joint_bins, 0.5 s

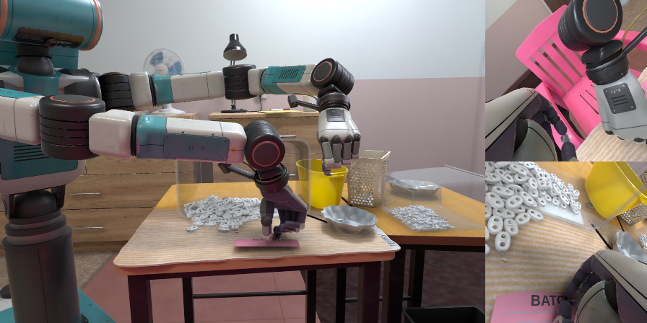R joints 98 -23 -90 31 99 -65 -48, 603 268 0, 3 -20 -98, -12 97 -20, 0, tips 18 37 104, 19 59 104, 7 36 86, -8 32 78, -18 32 70. L joints 121 60 -105 74 124 -61 -50, 678 345 137, 0 0 -100, -57 82 0, 0, tips 18 -34 104, 18 -61 105, 7 -34 82, -8 -30 74, -18 -31 66. Torso joints 102. Camera 1015 -254 285, -68 71 -17, 73 69 -2

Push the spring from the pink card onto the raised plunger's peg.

128 127 128 127 128 128 127 0 128 128 128 128 128 128 128 128 128 128 128 128 128 128 128 128 128 128 128 128 128 128 0 128 128 128 128 128 128 128 128 128 128 128 128 128 128 128 128
